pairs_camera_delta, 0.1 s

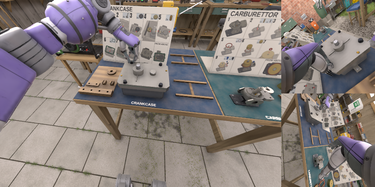R 413 -11 162, 36 40 85, -54 -65 53, 96, tips 15 -12 123, 21 106 124, 4 106 125, -13 107 122. L -45 -166 469, 6 64 77, -96 -16 21, 0, tips 22 -37 123, 16 -57 125, 7 -45 63, -11 -43 56. Base. Camera 361, 0 -63 -77

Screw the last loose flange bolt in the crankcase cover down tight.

R: position x=+0 y=+0 z=+0 thumb thumb_x=+0 thumb_y=+0 thumb_z=+0 | L: position x=+1 y=+0 z=-1 rotation rx=+0.0 ry=+0.0 rz=+0.4 thumb thumb_x=-1 thumb_y=-2 thumb_z=-1 index index_x=+0 index_y=+2 index_z=-1 middle middle_x=+0 middle_y=+0 middle_z=+0 ring ring_x=+0 ring_y=+0 ring_z=+0
